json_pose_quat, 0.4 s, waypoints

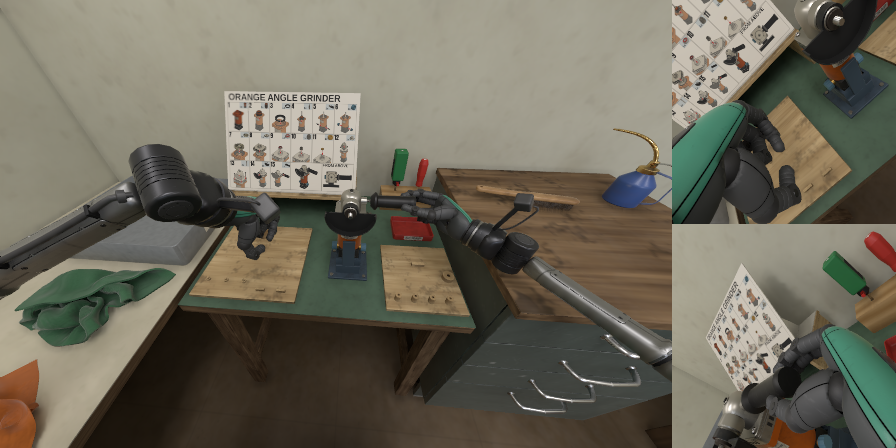R 583 -162 221, 16 99 4, 99 -16 0, 21, tips 16 29 124, 23 66 125, 6 65 124, -10 43 56, -22 42 51. L 462 136 203, 1 0 -100, -96 27 -1, 7, tips 18 -31 106, 18 -63 108, 6 -44 74, -10 -40 66, -21 -39 59. Base. Head 0 31. Camera 153 0 518, 77 0 -64, 0 -100 0
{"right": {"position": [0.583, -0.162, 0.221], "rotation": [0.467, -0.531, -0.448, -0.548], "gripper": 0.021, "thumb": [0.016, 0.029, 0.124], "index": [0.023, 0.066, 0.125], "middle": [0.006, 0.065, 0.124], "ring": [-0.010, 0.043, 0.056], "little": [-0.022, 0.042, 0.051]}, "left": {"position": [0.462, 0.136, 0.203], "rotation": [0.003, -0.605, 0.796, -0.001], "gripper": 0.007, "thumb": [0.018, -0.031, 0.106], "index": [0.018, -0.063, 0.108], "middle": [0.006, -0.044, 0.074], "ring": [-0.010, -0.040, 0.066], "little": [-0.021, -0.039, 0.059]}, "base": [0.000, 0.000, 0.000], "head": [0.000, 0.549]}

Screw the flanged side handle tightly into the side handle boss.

{"right": {"position": [0.584, -0.154, 0.221], "rotation": [0.462, -0.532, -0.446, -0.552], "gripper": 0.006, "thumb": [0.020, 0.061, 0.111], "index": [0.021, 0.048, 0.119], "middle": [0.006, 0.050, 0.118], "ring": [-0.010, 0.044, 0.055]}, "left": {"gripper": 0.008}}
